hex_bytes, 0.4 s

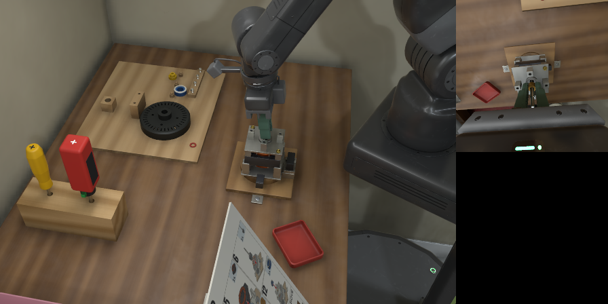R 83 709 788, 15 99 -3, 18 0 98, 14. Camera 1633, 1 70 71, 100 -1 0

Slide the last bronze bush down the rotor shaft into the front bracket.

8167F78487EF7B1802E6B
